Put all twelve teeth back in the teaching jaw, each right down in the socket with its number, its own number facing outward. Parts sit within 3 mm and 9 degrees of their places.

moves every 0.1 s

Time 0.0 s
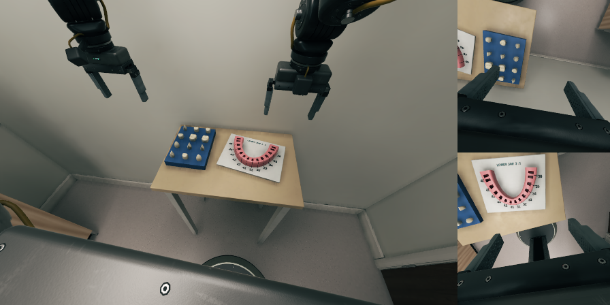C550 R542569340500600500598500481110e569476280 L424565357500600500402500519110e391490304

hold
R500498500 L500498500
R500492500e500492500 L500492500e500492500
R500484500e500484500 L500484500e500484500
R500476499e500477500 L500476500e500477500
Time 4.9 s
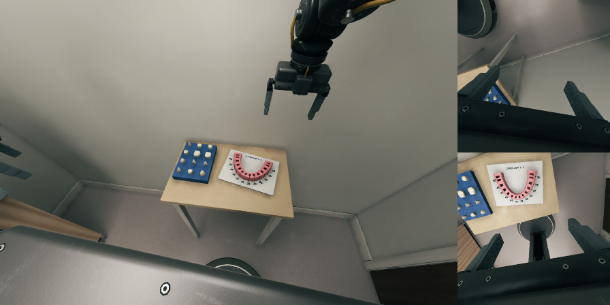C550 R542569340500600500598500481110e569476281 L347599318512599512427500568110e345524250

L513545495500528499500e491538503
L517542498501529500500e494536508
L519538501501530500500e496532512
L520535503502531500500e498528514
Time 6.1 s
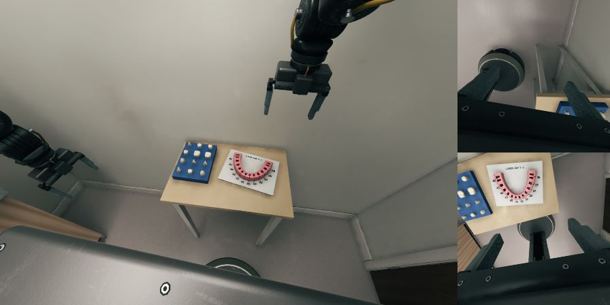C550 R542569340500600500598500481110e569475280 L367631324514599500535495593110e344550267

L508504510502524504500
L506502509502522505500
L504500509502521505500e503499513
L503499508502519505500e503498512
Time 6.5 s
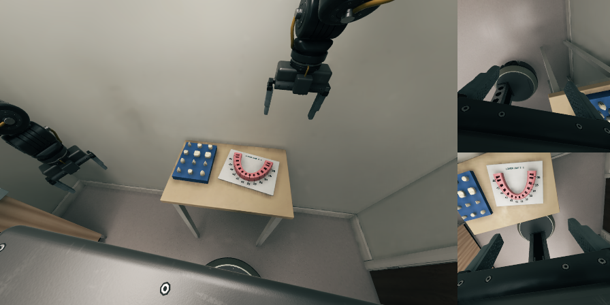C550 R542569340500600500598500481110e569476280 L369633328508600499562495578110e345551273

Re500499501 L501499508501516504500e503493512
L501499506501514504500e503494509
L499497507501512504500e503494508
L499496505501511504500e503494507
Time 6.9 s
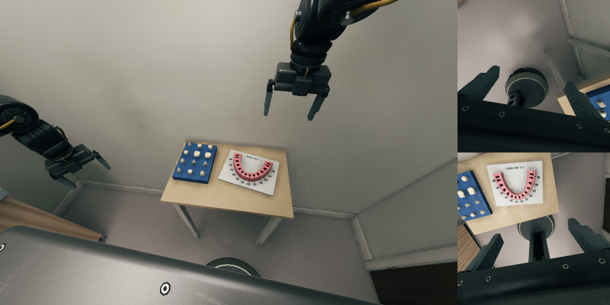C550 R542570340500600500598500481110e569476281 L369632331503600500576498564110e346549276

Re500500501 L500498503500507502500e502496506
L500498502500505502500
L500499502500503501500
hold
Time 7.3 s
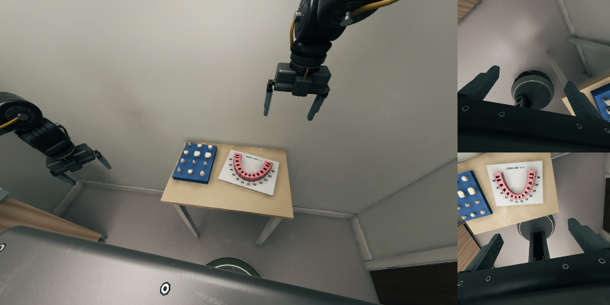C550 R542570340500600500598500481110e569476281 L369632331500600500581500558110e347548278

L500500500
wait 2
B500500499
B498500493
B495500483
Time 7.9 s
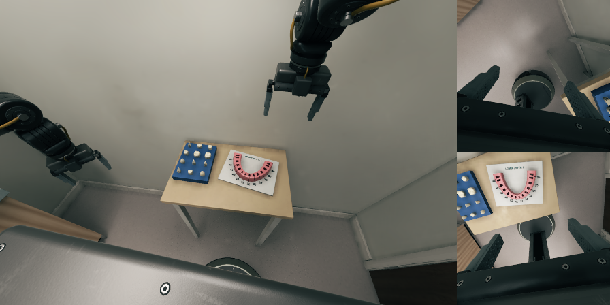C550 R542570340500600500598500481110e569476281 L369632331500600500581500558110e347548278

B492500470
R502499498 L502498500 B490500458
R503499498 B487501448
R503500499 B484501438
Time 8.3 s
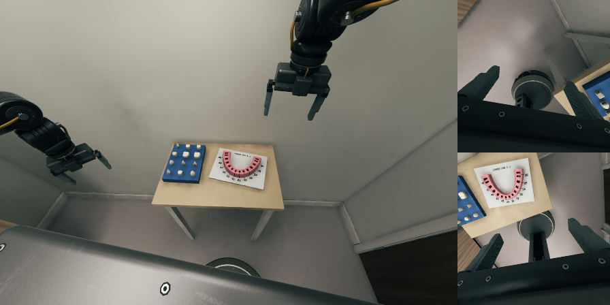C550 R542570340500600500598500481110e569476281 L369632332500600500581500558110e347548278

B482501431
L501500500 B480501425
B479502420
R501499499 B479502417
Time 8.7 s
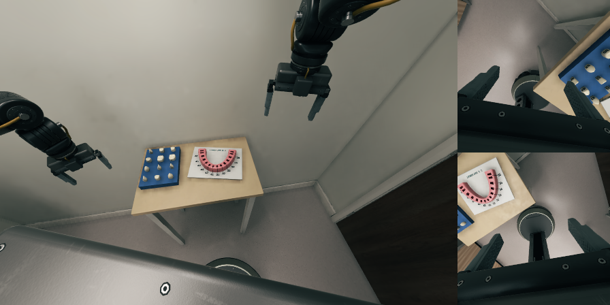C550 R542570340500600500598500481110e569476280 L370632332500600500581500558110e347548279

B479502418
B479502420
B479502422
B481501427
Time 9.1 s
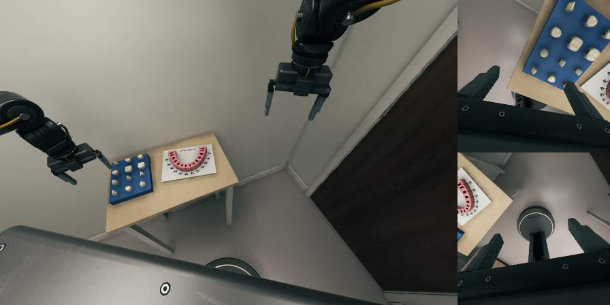C550 R542570340500600500598500481110e569476280 L369632332500600500581500558110e347548279

B483501434
L499500499 B485501441
B487501450
R499501501 B489501460
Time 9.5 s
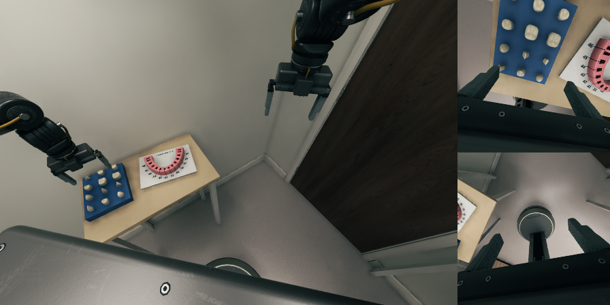C550 R542570340500600500598500481110e569476281 L369632332500600500581500558110e347548279

R498500500 L499500500 B493500472
L499500499 B496500485
L498500499
hold
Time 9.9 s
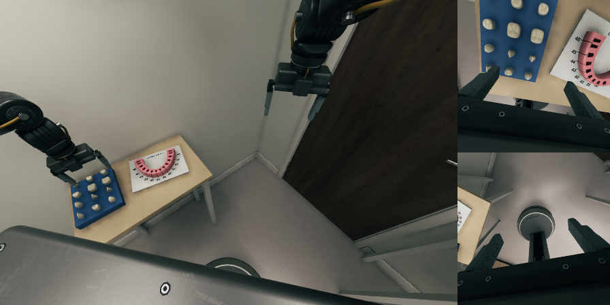C550 R542570340500600500598500481110e569476281 L369632332500600500581500558110e347548279

R499500501
L500500500
hold
hold
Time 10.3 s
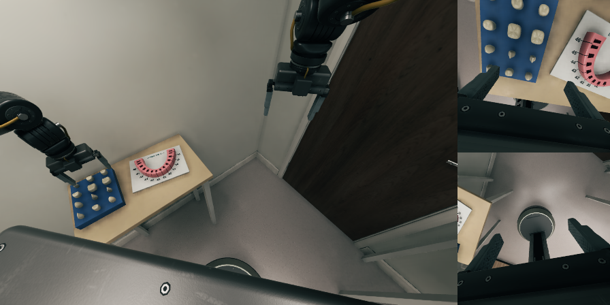C550 R542570340500600500598500481110e569476281 L369632332500600500581500558110e347548278

hold
hold
L500504500500500500460
L500509500500500500460
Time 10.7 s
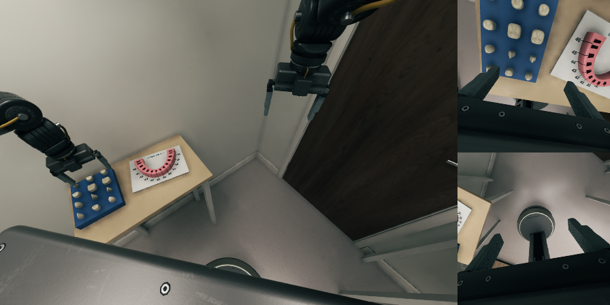C550 R542570340500600500598500481110e569476281 L369632332500600500581500558110e347548278

L500517499500500500460
L499524499500500500460
L499529499500500500460
L499531499500500500461
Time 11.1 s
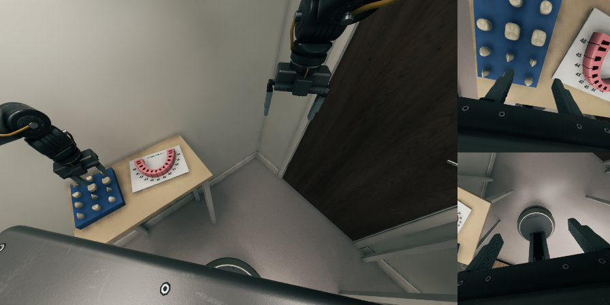C550 R542570340500600500598500481110e569476281 L369641331500600500581500558058e347550280

L499530500
L499528499
L499522500
L499515499
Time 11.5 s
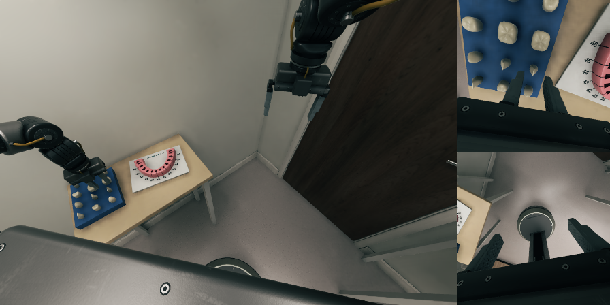C550 R542570340500600500598500481110e569476281 L368650331500600500582500558033e349552283

L500508499
hold
hold
hold
hold
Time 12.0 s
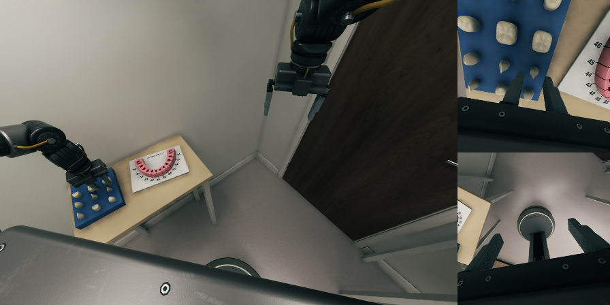C550 R542570340500600500598500481110e569476281 L368654331500600500581500558033e349552283

L500507500
L501515500
L501522500
L501523500
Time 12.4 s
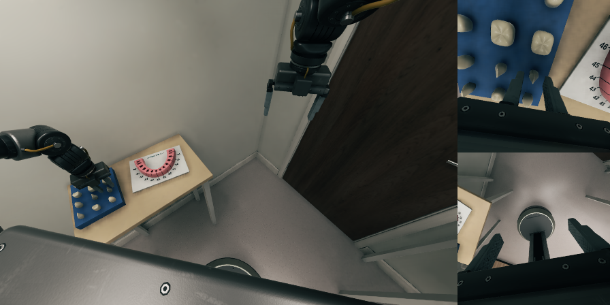C550 R542570340500600500598500481110e569476281 L368659331500600500581500558033e350553285

L500518500
L500512500500500500480
hold
hold
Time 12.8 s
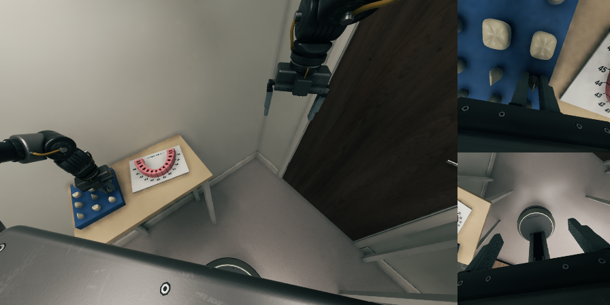C550 R542570340500600500598500481110e569476281 L368664331500600500582500558017e351555287

hold
L500499499
L500492500
L500484500
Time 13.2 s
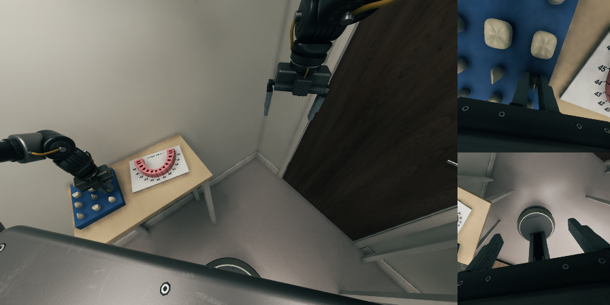C550 R542570340500600500598500481110e569476281 L368663331500600500581500558016e351555287

L502472501501498500500
L505464502500496500500
L514460507500487500500
L526463514500477500500
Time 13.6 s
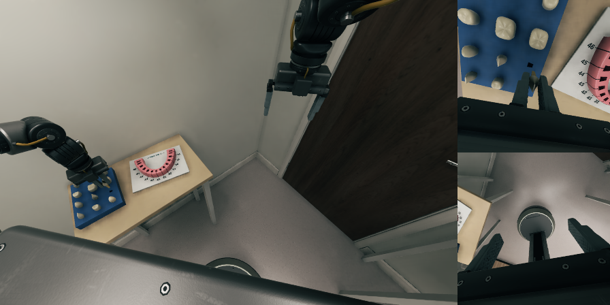C550 R542570340500600500598500481110e569476281 L372649333500600501575500566016e349552283

L541475522499464500500
L551486528499455500500
L558495532499448500500
L559499532500446500500e532498551
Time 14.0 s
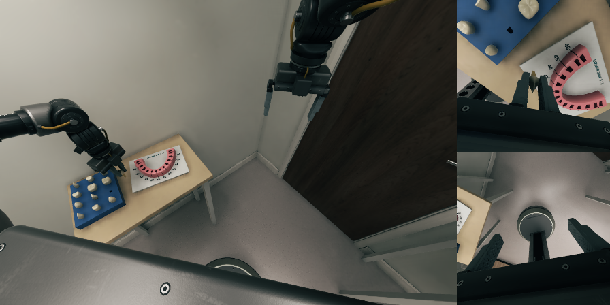C550 R542570340500600500598500481110e569476281 L390644343500600500526500597016e356550296

L560500532500446500500
L557500531500447500500
L552504527500452500500
L543509523501459500500
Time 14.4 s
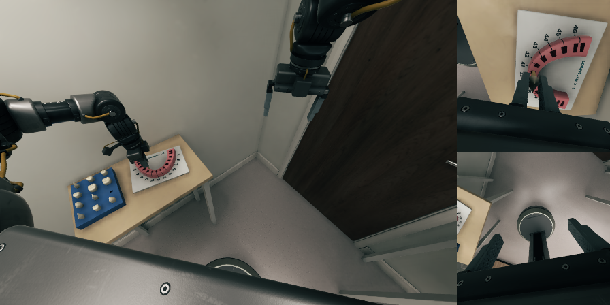C550 R542570340500600500598500481110e569476281 L411645354500600499462500592016e370552314

L530515516501472500500
L518519510500483499500
L507518504500493499500
L502514500
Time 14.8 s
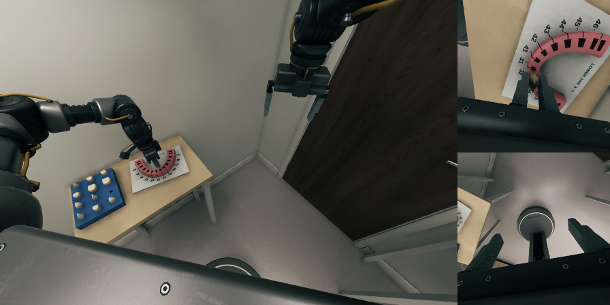C550 R542570340500600500598500481110e569476281 L418652357500600499443501582016e378557320

L499507500
hold
L500500500
hold
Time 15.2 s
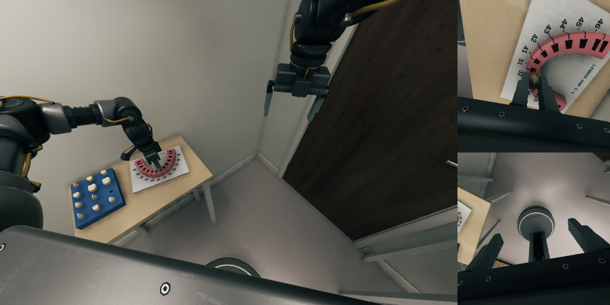C550 R542570340500600500598500481110e569476281 L418653357500600500443500582016e378558320

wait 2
L499502499
L499504499
L499506499
L500506500
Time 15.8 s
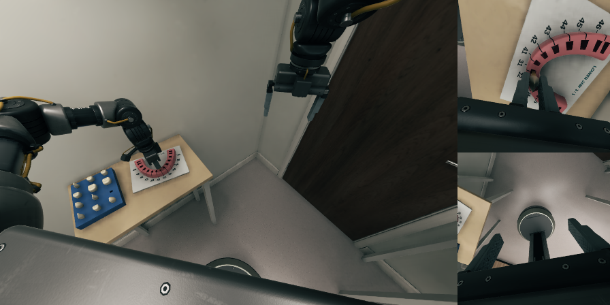C550 R542570340500600500598500481110e569476281 L418654357500600500443500582016e378558320

L500506500
L501506500
L501506500
L501506500
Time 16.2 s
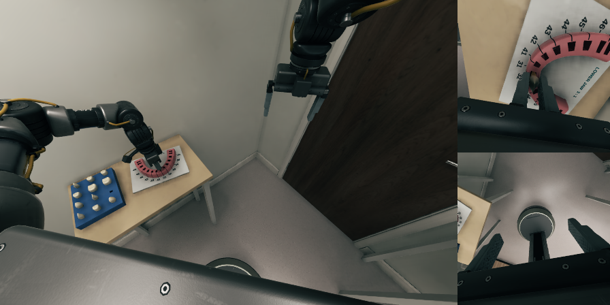C550 R542570340500600500598500481110e569476281 L418657357500600500443500582016e378560320

L500506500
L500506499
L500507499
L500507500
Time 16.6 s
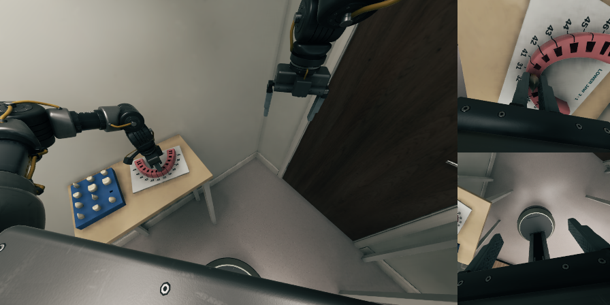C550 R542570340500600500598500481110e569476281 L418659357500600500443500582016e379561320

L500507500
L500506500
L500505500
hold
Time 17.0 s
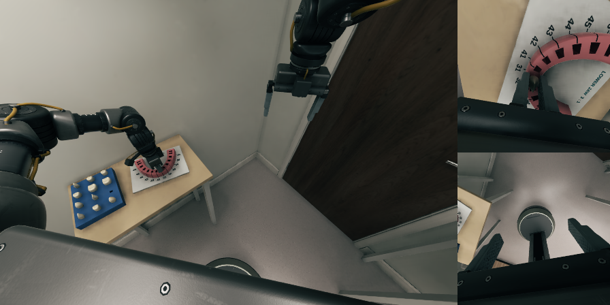C550 R542570340500600500598500481110e569476281 L418661357500600500443500582016e379562320

L500500500
hold
hold
hold
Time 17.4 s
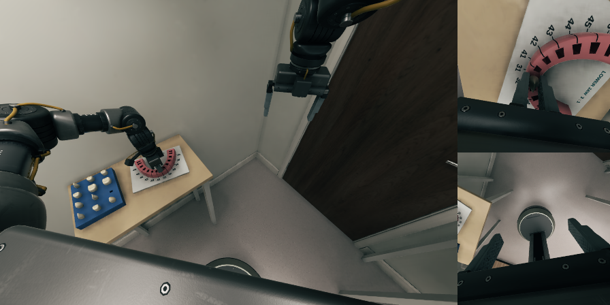C550 R542570340500600500598500481110e569476281 L418661357500600500443500582016e379562320

hold
L500500500500500500510
hold
hold
hold
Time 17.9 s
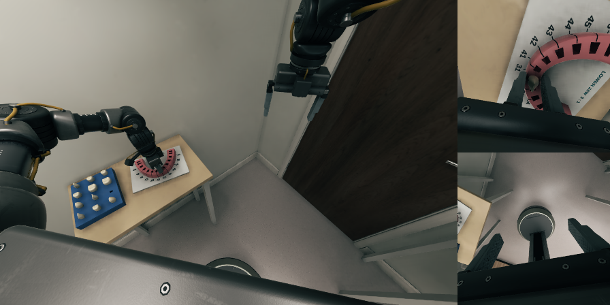C550 R542570340500600500598500481110e569476281 L418662357500600500443500582026e379562320

L500498499
L500492499
L500485500
L499478500500499500500
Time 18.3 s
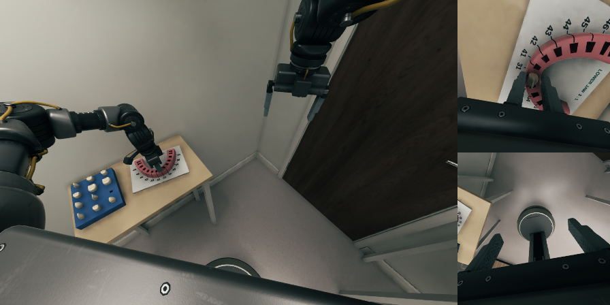C550 R542570340500600500598500481110e569476281 L417658357500600500443500582026e379561320

L494475498500497500507
L482478495500491500500
L467485492500483500500
L450493488500474500500
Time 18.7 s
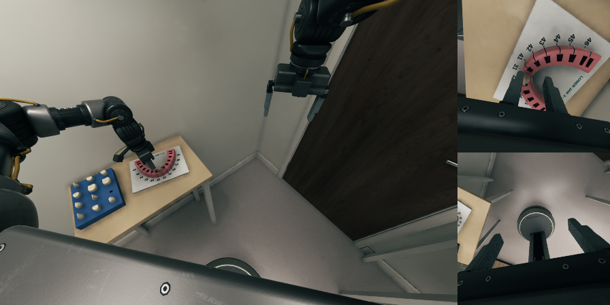C550 R542570340500600500598500481110e568476281 L409651355500600500432500573033e373557316

L437497485500468500500
L430500483500465500500
L429500483500464500500e469495461
L430500483500464500500e474494465
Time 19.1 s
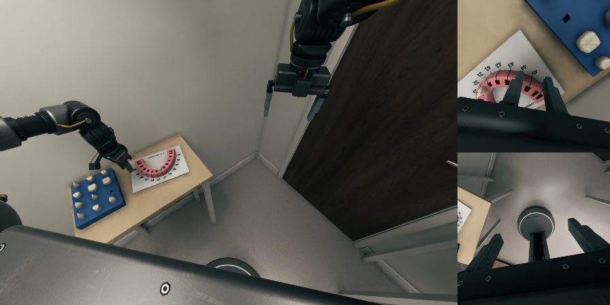C550 R542570340500600500598500481110e569476281 L384651349501600500407501536033e360556302

L430499483500464500500
L431500483500465500500
L431500483500465500500
L429501483500464501500
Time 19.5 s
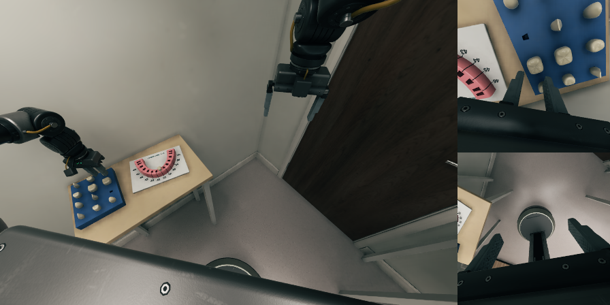C550 R542570340500600500598500481110e569476281 L357650343501600500401501490033e352555290

L431502484500464501500
L434505484500466501500
L443507487500471500500
L457508490500478500500
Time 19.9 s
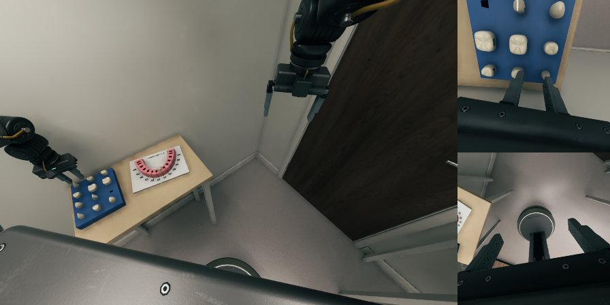C550 R542570340500600500598500481110e569476281 L336652338501600500412501453033e350556286

L473506494500486501500
L488504497
hold
L500500500500500500500
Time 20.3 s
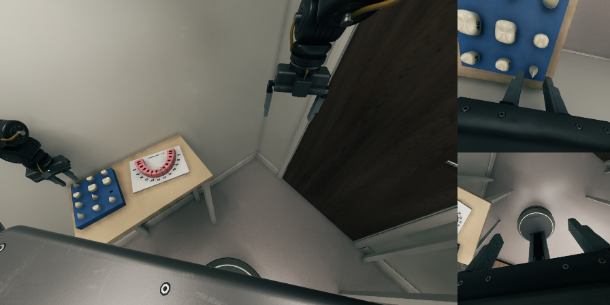C550 R542570340500600500598500481110e569476281 L328654337500600500418500442033e351558286

hold
hold
L501501500
L501508500
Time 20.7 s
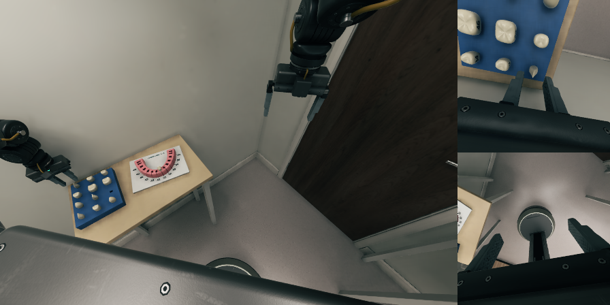C550 R542570340500600500598500481110e569476281 L328654337500600500418500442033e351558287

L501515500
L501522499
L501523499
L501519500
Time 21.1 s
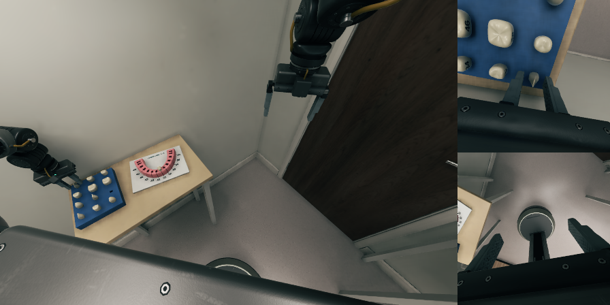C550 R542570340500600500598500481110e569476281 L329662337500600500418500442033e352561289

L500512500500500500480
L500505500
hold
hold
